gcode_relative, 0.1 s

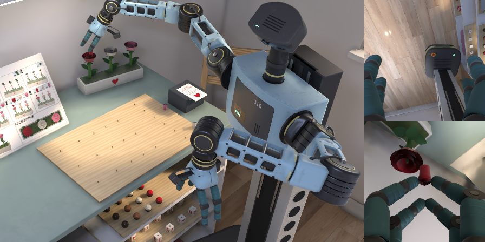R 378 -764 1040, 42 -27 -87, 57 82 2, 15, tips 18 -15 131, 19 17 131, -19 8 131, -19 -6 131. L 447 233 1110, 0 0 -100, 0 -100 0, 112, tips 19 66 131, 19 -66 131, -19 -66 131, -19 66 131. Base. Camera 960 917 2012, -43 -67 -61, -87 49 8

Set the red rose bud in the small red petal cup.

T1 G91 G1 X-0.5 Y-6.2 Z-4.1 A-0.1 B0.1 C-1.1 S0.6
T2 G91 G1 X0.2 Y-0.3 Z0.0
